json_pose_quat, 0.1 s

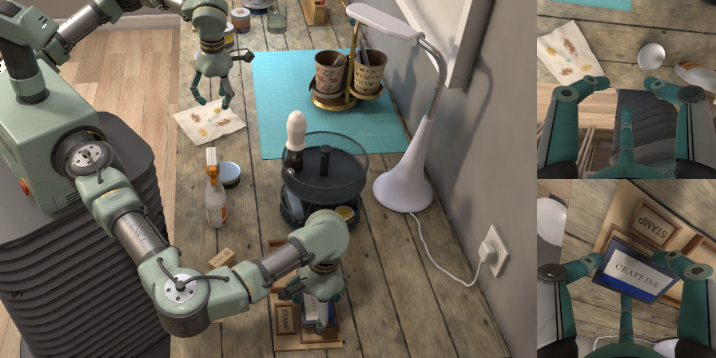R 277 -642 70, 0 0 -100, 61 79 0, 76, tips 0 -44 146, 41 23 146, -41 23 146. L 444 -79 226, 0 0 -100, 0 -100 0, 53, tips 0 35 147, 30 -17 147, -30 -17 147. Base. Camera -227 -1061 1065, 47 55 -69, 76 -65 0
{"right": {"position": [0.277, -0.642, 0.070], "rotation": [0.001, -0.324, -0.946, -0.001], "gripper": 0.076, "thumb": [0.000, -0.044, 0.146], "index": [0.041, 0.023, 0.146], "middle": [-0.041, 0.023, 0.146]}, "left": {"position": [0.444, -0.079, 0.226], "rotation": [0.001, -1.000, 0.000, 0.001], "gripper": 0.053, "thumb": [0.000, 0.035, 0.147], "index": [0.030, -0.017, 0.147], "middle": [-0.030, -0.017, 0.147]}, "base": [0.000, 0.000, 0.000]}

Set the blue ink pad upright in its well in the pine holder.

{"right": {"position": [0.278, -0.646, 0.050], "gripper": 0.061, "thumb": [0.000, -0.030, 0.143], "index": [0.019, 0.014, 0.141], "middle": [-0.019, 0.014, 0.141]}, "left": {"gripper": 0.054}}
